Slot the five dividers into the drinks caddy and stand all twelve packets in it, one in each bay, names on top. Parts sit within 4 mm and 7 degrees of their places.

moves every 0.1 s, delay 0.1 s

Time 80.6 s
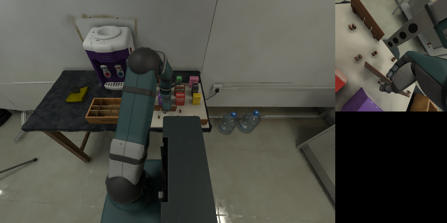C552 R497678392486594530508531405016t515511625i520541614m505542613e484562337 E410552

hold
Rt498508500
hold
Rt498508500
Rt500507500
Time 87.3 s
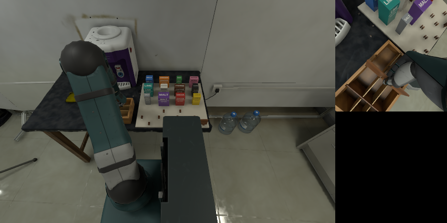C552 R418671395437577507577563509000t514529626i519542615m505543614e452552325 E410552

hold
hold
R496502500
R493503500
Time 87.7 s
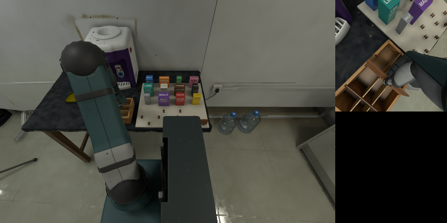C552 R418671395437577507577563509000t515529626i519542615m505543614e451552325 E410552

R492503500500500500500
R491504500t501508498
R492507500t501511497
R493510500t500513497
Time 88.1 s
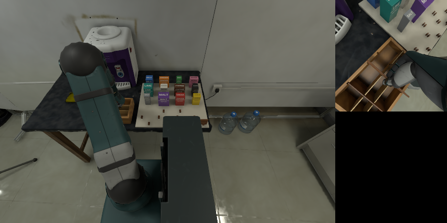C552 R415672395437577506577563508000t515528626i519543615m505543614e450553326 E410552

R495512500
R496513500t498514496
R497509499
hold
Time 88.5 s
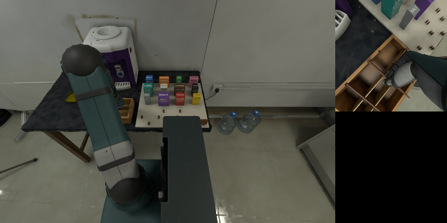C552 R414677395436577506577563508002t515527626i519544615m505544613e449555328 E410552

hold
Rt499495500i500499500m500499500
Rt502492500
Rt504489501
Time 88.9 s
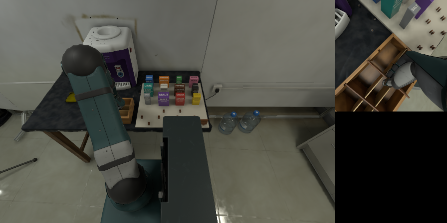C552 R414677395437577506577563508006t515523626i519543615m505543614e448556328 E410552

Rt505489500i500501500
R499500500t501490500m500500499
Rt497493499
Rt496493499
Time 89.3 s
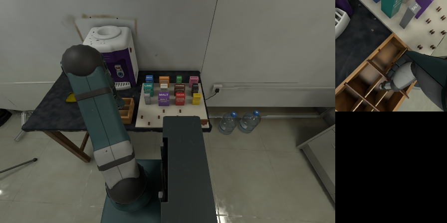C552 R414677395436577506577563508018t518511626i519543614m505544613e448556328 E410552

Rt496494499
Rt498494499
hold
hold
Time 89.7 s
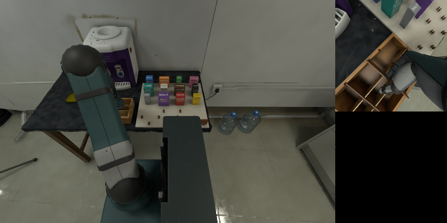C552 R414677395436577507577563509025t514504624i519543615m505544613e448556328 E410552

hold
R503499500
R505498500
R504499500t500502500
R501497500t500504500
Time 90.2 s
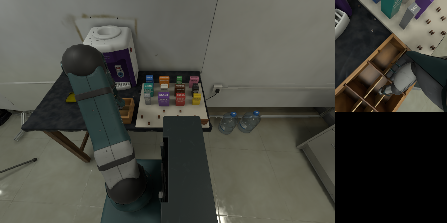C552 R415677395436577507577563509025t514504624i519543614m505544613e449555328 E410552

R500484500t500506500
R501469500
R504456499500498500500t501504500
R509452498501495499500
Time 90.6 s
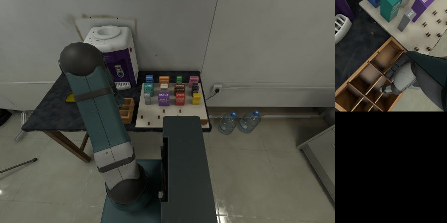C552 R415668395437577507577563509020t514509624i519543614m505544613e452550322 E410552

R525464495503485498500
R543480491505475497500
R552490488505470495500
R553493488506469494500
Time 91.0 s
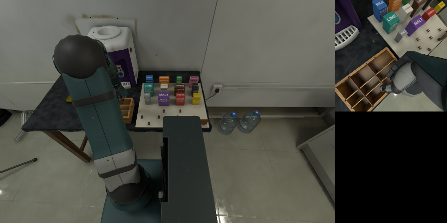C552 R426655392438578497575560527018t515511624i519543614m505544613e458544315 E410552

R553495488506469493500
R553496488505469492500
R553498488505469491500
R553500488505470490500
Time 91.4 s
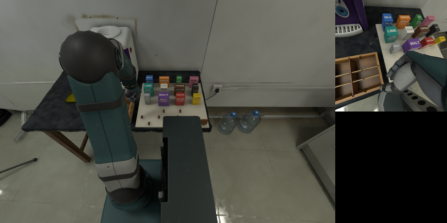C552 R448653387452585479560550563018t515511624i519543614m505544613e467539308 E410552

R554502487504470489500
R554503487504470488500
R553506487503471488500
R552507487503472487500
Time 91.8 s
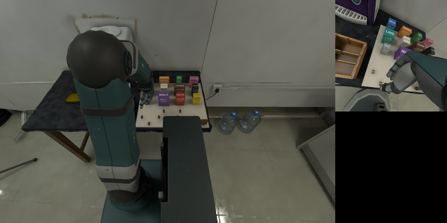C552 R474654380481593469529536589018t515511624i519543614m505544613e474537303 E410552

R547506488502475488500
R538505490501480490500
R523503494500488494500
R510502497
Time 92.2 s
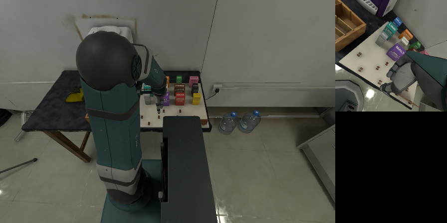C552 R491656377505595469505531595018t515511624i519543614m505544613e477537302 E410552

hold
hold
hold
hold
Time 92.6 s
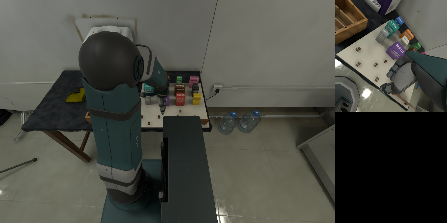C552 R493657376508595469502531595018t515511624i519543614m505544613e478537302 E410552

R501500500
hold
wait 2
B496500500
B486500500
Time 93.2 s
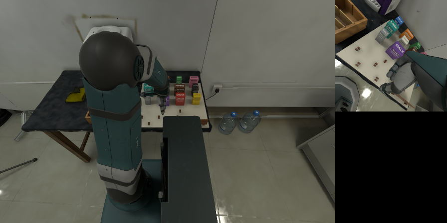C552 R494657376508595469502531595018t515511624i519543614m505544613e478537302 E410552

B472500500
B458500500
B448500500
B442500500
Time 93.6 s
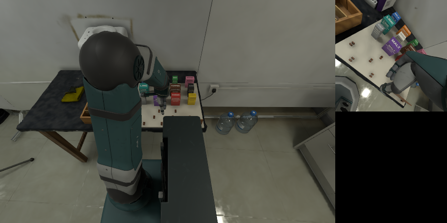C552 R494657376508595469502531595018t515511624i519543614m505544613e478537302 E410552

B439500500
B441500500
B448500500
B458500500
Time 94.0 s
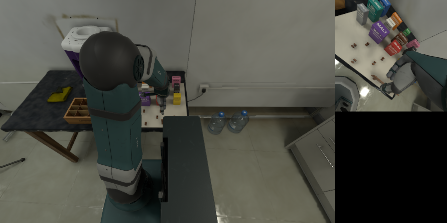C552 R493657376508595469502531595018t515511624i519543614m505544613e477537302 E410552

B471500500
B486500500
hold
hold
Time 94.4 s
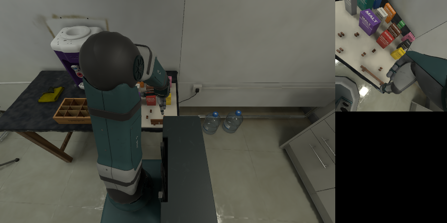C552 R493657376508595469502531595018t515511624i519543614m505544613e477537302 E410552

hold
hold
R500513501
R499526501
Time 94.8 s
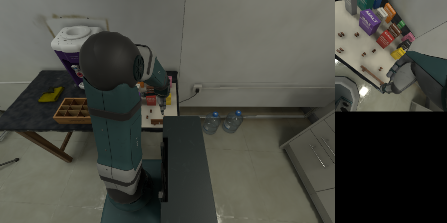C552 R494657376508595469502531595018t515511624i519543614m505544613e478538304 E410552

R500536502
R500538502
R500536501
R500531500
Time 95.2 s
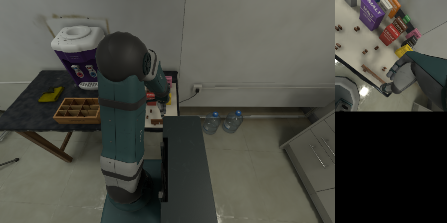C552 R493672377508595468502532595018t515511624i519543614m505544613e481543316 E410552

R500523498
R500516496
R500509497
hold
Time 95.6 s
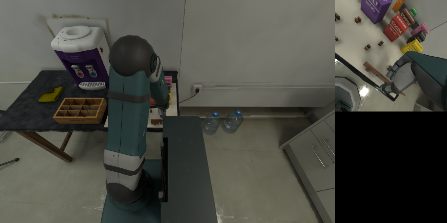C552 R494682376508595468502531595018t515511624i519543614m505544613e482547321 E410552

hold
hold
Rt497506500
hold
hold
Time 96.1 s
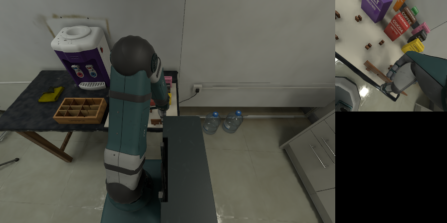C552 R494682376508595469502531595015t514514624i519543614m505544613e482547321 E410552

Rt500505501
Rt501505501
Rt501505500
Rt501507500
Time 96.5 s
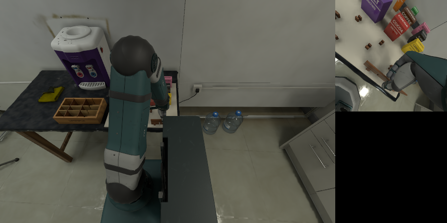C552 R494682376508595469502531595009t513520625i519543614m505544613e482547321 E410552

Rt501507500
Rt501506500
Rt501507499
Rt501507499
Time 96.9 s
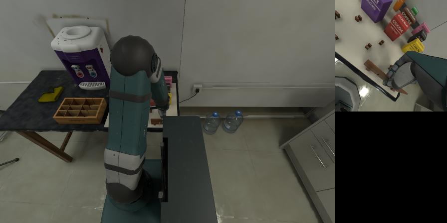C552 R494682376508595469502531595001t514528625i519543614m505544613e482547321 E410552

Rt501507499
Rt501505500
hold
hold
Rt500506500i500499500
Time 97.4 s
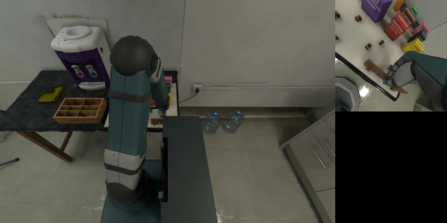C552 R494682376508595469502531595000t514529625i519544615m505544613e482547321 E410552

R500500500t501507499
R500495500t501509499
R500488500
R500479500
R500471500
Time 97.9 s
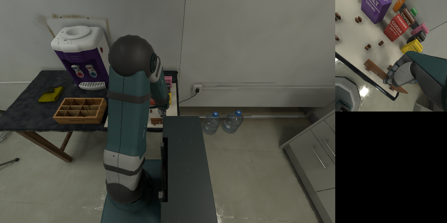C552 R494678376508595469502531595000t515531626i519544615m505545614e481544317 E410552

R500463500t500501499
R500458500500500500500t499498499m500499499
R500460500
R500467499t500500499
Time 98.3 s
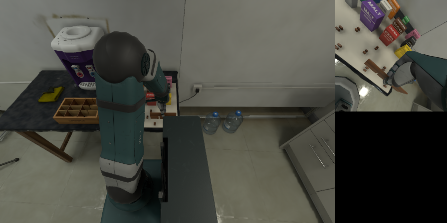C552 R493662376508595469502531595000t514529626i519544615m505544613e478538305 E410552

R500481500t500505498
R500493500t501509498
hold
Rt501506500
